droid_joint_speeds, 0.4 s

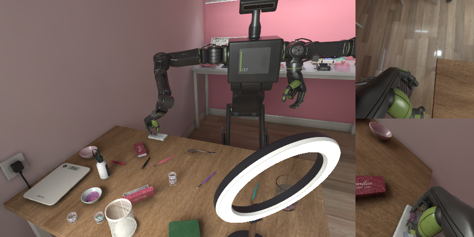R joints 92 72 -122 94 59 -85 135, 384 -545 32, -1 0 -100, -23 -97 0, 13, tips 14 24 124, 16 60 125, 7 43 70, -10 40 62, -22 40 57. L joints 101 44 -90 126 -89 94 22, 402 125 226, 43 -48 -77, 29 -73 62, 47, tips 15 -16 124, 24 -77 125, 6 -78 125, -10 -40 66, -21 -39 59. Torso joints 373. Base. Camera 1348 -142 621, -87 -22 -45, -21 97 -8

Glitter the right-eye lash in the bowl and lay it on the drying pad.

[0.02, 0.01, 0.01, 0.01, 0.00, -0.02, -0.02, 0.86, 0.000, 0.000, 0.000, 0.000, 0.000, 0.000, 0.000, 0.000, 0.000, 0.000, 0.000, 0.000, 0.000, 0.000, 0.000, 0.00, 0.00, 0.00, 0.00, 0.00, 0.00, 0.00, 0.51, 0.000, 0.000, 0.000, 0.000, 0.000, 0.000, 0.000, 0.000, 0.000, 0.000, 0.000, 0.000, 0.000, 0.000, 0.000, 0.000, 0.000, 0.000, 0.000]
